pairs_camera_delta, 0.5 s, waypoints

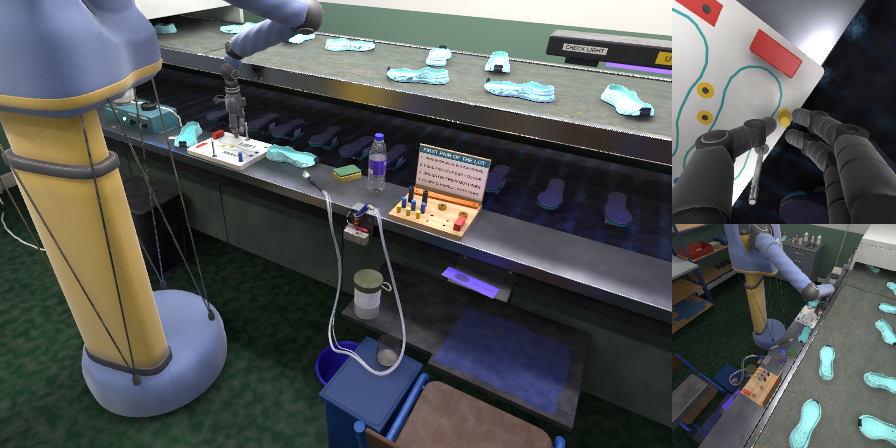R -439 -415 2005, -3 79 61, 4 -61 79, 15, tips 0 -21 177, 15 20 179, -15 13 177. Base. Camera 1562, 1 -83 -55

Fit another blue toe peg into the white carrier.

position x=+0 y=-7 z=-5 rotation rx=+0.1 ry=+0.1 rz=+0.0 grip=+5 thumb thumb_x=+0 thumb_y=-1 thumb_z=+0 index index_x=+0 index_y=+2 index_z=-1 middle middle_x=+0 middle_y=+7 middle_z=+1 | base forward=+0 left=+0 turn_left=+0.0
